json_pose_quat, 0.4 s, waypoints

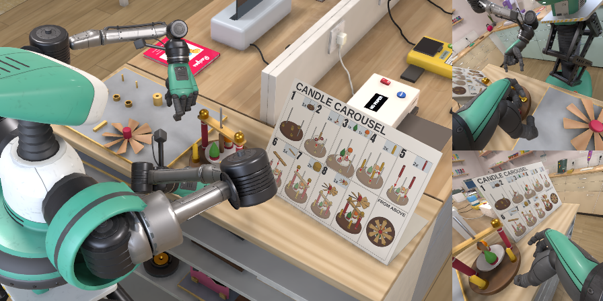R 431 19 91, 61 43 -67, 58 -82 1, 52, tips 15 1 125, 15 92 126, 6 43 74, -9 41 66, -22 39 59. L 484 235 133, -18 7 -98, 35 94 0, 28, tips 16 -17 106, 16 -77 107, 6 -43 74, -10 -41 66, -21 -39 59. Base. Camera -289 -935 1277, 47 57 -68, 77 -64 -1
{"right": {"position": [0.431, 0.019, 0.091], "rotation": [0.120, -0.870, -0.277, -0.391], "gripper": 0.052, "thumb": [0.015, 0.001, 0.125], "index": [0.015, 0.092, 0.126], "middle": [0.006, 0.043, 0.074], "ring": [-0.009, 0.041, 0.066], "little": [-0.022, 0.039, 0.059]}, "left": {"position": [0.484, 0.235, 0.133], "rotation": [0.096, -0.175, -0.980, -0.017], "gripper": 0.028, "thumb": [0.016, -0.017, 0.106], "index": [0.016, -0.077, 0.107], "middle": [0.006, -0.043, 0.074], "ring": [-0.010, -0.041, 0.066], "little": [-0.021, -0.039, 0.059]}, "base": [0.000, 0.000, 0.000]}

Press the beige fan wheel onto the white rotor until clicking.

{"right": {"position": [0.429, 0.018, 0.083], "rotation": [0.120, -0.870, -0.275, -0.391], "index": [0.015, 0.093, 0.126], "middle": [0.006, 0.044, 0.075], "ring": [-0.009, 0.041, 0.065], "little": [-0.021, 0.039, 0.058]}, "left": {"position": [0.442, 0.290, 0.104], "rotation": [0.182, -0.054, -0.982, -0.009], "index": [0.016, -0.076, 0.108], "middle": [0.006, -0.044, 0.073]}}
